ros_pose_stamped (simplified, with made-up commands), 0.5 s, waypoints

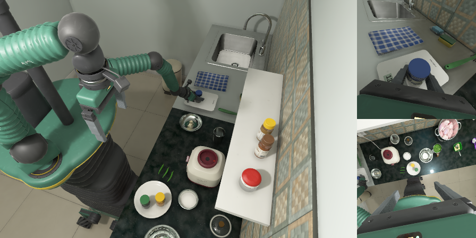R 379 -110 729, 0 0 -100, 0 -100 0, 110. L 476 686 57, 50 58 -64, 76 -65 0, 51. Camera 671 -418 1221, -19 59 -79, 95 30 0
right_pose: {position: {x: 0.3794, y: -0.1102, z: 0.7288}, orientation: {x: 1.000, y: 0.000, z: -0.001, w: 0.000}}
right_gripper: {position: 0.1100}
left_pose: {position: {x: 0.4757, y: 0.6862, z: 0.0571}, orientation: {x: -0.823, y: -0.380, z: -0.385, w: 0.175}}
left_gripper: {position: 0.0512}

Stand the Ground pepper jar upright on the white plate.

right_pose: {position: {x: 0.3795, y: -0.1099, z: 0.7287}, orientation: {x: 1.000, y: 0.000, z: 0.000, w: 0.000}}
left_pose: {position: {x: 0.4782, y: 0.6652, z: 0.1519}, orientation: {x: -0.827, y: -0.367, z: -0.387, w: 0.174}}
left_gripper: {position: 0.0414}
